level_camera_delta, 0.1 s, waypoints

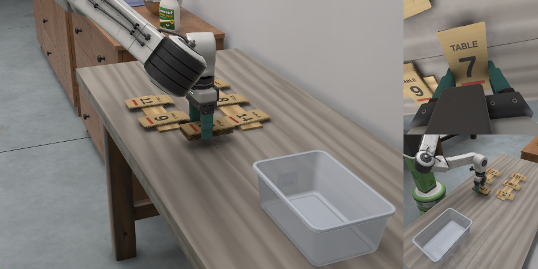R 0 654 1376, 0 100 0, 40 0 -92, 66. Base. Camera 1498, 0 44 90, 100 0 0

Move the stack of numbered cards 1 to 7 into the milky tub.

R512441482500521500485 B500500500
